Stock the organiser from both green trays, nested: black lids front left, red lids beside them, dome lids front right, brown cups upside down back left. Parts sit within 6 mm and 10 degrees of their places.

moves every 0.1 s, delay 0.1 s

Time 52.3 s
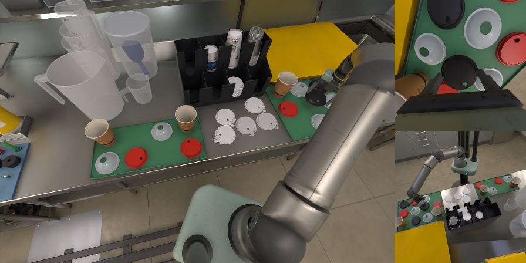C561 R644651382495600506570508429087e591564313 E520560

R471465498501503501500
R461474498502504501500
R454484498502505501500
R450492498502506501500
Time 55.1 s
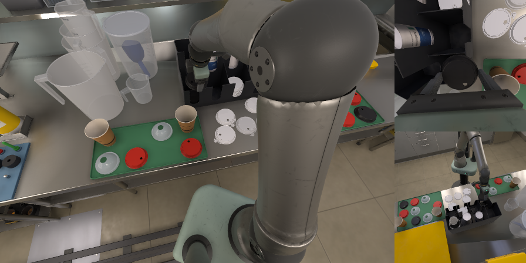C561 R500625385494595531518532407087e526529288 E520560

R495502516e494508512
Re499503504
R500500500
hold
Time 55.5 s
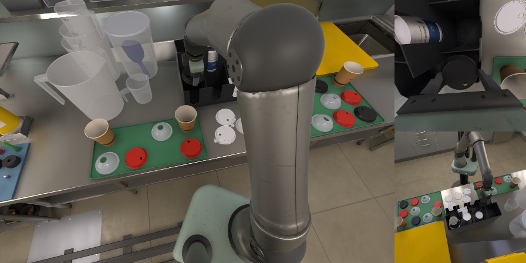C561 R498626392493595532518532407087e522533294 E520560

R500501500499500499500
R500505502495500499500
R499511504492500498500
R500521505492500498500
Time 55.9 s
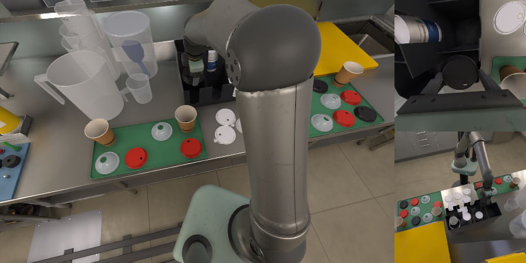C561 R498627393494596529518529406087e521534296 E520560

R500529503495500499500
R500536501
R500539499
R500537499500500500500
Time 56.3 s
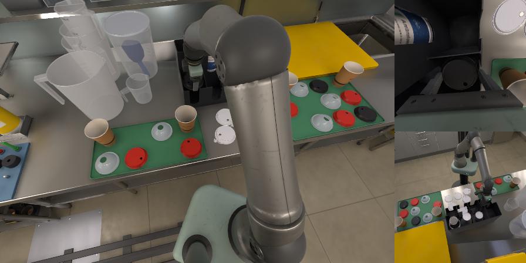C561 R497639394496598521518521404087e519541303 E520560

R500533499
R500527499
R500521499
R500511500
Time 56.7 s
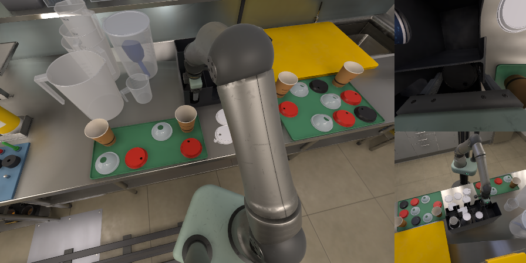C561 R497653394496598520518521404087e517546308 E520560

R500503500
hold
hold
R500500500500500500510
hold
